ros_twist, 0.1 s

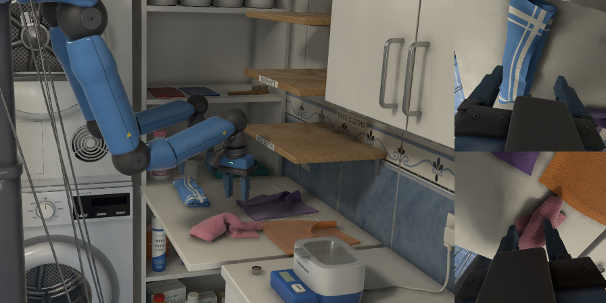R 526 -102 107, 11 7 -99, 62 -79 2, 44. L 511 243 84, 0 0 -100, 100 -2 0, 88. Base. Camera -122 -1687 677, 35 90 -25, 94 -35 3

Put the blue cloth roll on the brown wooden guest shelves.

right_twist: {linear: {x: -0.010, y: -0.129, z: -0.009}, angular: {x: -0.02, y: 0.05, z: -0.58}}
right_gripper: {position: 0.044}
left_twist: {linear: {x: -0.035, y: -0.042, z: -0.019}, angular: {x: 0.02, y: -0.01, z: -0.01}}
left_gripper: {position: 0.090}
cmd_vel: {linear: {x: 0.000, y: 0.000}, angular: {z: 0.00}}
